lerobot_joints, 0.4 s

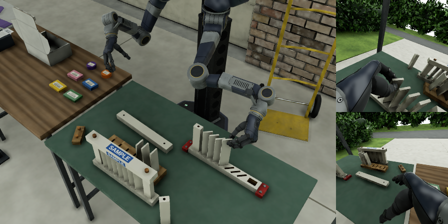R joints 20 32 -28 102 52 -87 22, 482 -21 183, -22 60 -77, 94 34 0, 96, tips 15 -12 123, 21 106 124, 4 106 125, -13 107 122, -28 104 102. L joints 40 64 82 74 -1 -93 -30, 379 669 154, 71 -33 -62, -46 -89 -5, 2, tips 15 -37 124, 24 -55 126, 7 -55 125, -11 -43 56, -22 -42 51. Torso joints 552. Base. Camera 1039 1205 1109, -41 -60 -69, -82 58 -2
{"right_j1.pos": 19.5, "right_j2.pos": 32.2, "right_j3.pos": -28.0, "right_j4.pos": 101.6, "right_j5.pos": 52.0, "right_j6.pos": -86.6, "right_j7.pos": 22.0, "right_grip.pos": 100, "right_thumb_x.pos": 14.9, "right_thumb_y.pos": -12.0, "right_thumb_z.pos": 123.1, "right_index_x.pos": 21.1, "right_index_y.pos": 105.6, "right_index_z.pos": 124.2, "right_middle_x.pos": 3.9, "right_middle_y.pos": 106.3, "right_middle_z.pos": 125.3, "right_ring_x.pos": -12.5, "right_ring_y.pos": 106.7, "right_ring_z.pos": 121.6, "right_little_x.pos": -28.1, "right_little_y.pos": 104.4, "right_little_z.pos": 102.2, "left_j1.pos": 40.0, "left_j2.pos": 64.2, "left_j3.pos": 82.4, "left_j4.pos": 73.7, "left_j5.pos": -0.7, "left_j6.pos": -93.5, "left_j7.pos": -30.4, "left_grip.pos": 2, "left_thumb_x.pos": 14.9, "left_thumb_y.pos": -37.3, "left_thumb_z.pos": 124.1, "left_index_x.pos": 23.5, "left_index_y.pos": -54.6, "left_index_z.pos": 125.5, "left_middle_x.pos": 6.6, "left_middle_y.pos": -54.5, "left_middle_z.pos": 125.2, "left_ring_x.pos": -10.5, "left_ring_y.pos": -42.6, "left_ring_z.pos": 55.8, "left_little_x.pos": -22.1, "left_little_y.pos": -42.1, "left_little_z.pos": 50.5, "t1.pos": 552.3, "forward.pos": 0.0, "left.pos": 0.0, "turn_left.pos": 0.0}

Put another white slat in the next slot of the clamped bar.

{"right_j1.pos": 19.5, "right_j2.pos": 32.2, "right_j3.pos": -28.0, "right_j4.pos": 101.6, "right_j5.pos": 52.0, "right_j6.pos": -86.6, "right_j7.pos": 22.0, "right_grip.pos": 100, "right_thumb_x.pos": 14.9, "right_thumb_y.pos": -12.0, "right_thumb_z.pos": 123.1, "right_index_x.pos": 21.1, "right_index_y.pos": 105.6, "right_index_z.pos": 124.2, "right_middle_x.pos": 3.9, "right_middle_y.pos": 106.3, "right_middle_z.pos": 125.3, "right_ring_x.pos": -12.6, "right_ring_y.pos": 106.7, "right_ring_z.pos": 121.6, "right_little_x.pos": -28.2, "right_little_y.pos": 104.3, "right_little_z.pos": 102.2, "left_j1.pos": 40.0, "left_j2.pos": 62.9, "left_j3.pos": 83.0, "left_j4.pos": 72.7, "left_j5.pos": 0.3, "left_j6.pos": -92.3, "left_j7.pos": -31.4, "left_grip.pos": 0, "left_thumb_x.pos": 16.9, "left_thumb_y.pos": -51.3, "left_thumb_z.pos": 119.3, "left_index_x.pos": 22.2, "left_index_y.pos": -48.1, "left_index_z.pos": 123.1, "left_middle_x.pos": 5.7, "left_middle_y.pos": -48.4, "left_middle_z.pos": 122.1, "left_ring_x.pos": -10.7, "left_ring_y.pos": -42.8, "left_ring_z.pos": 55.5, "left_little_x.pos": -21.6, "left_little_y.pos": -41.6, "left_little_z.pos": 51.3, "t1.pos": 552.3, "forward.pos": 0.2, "left.pos": -0.2, "turn_left.pos": 0.0}
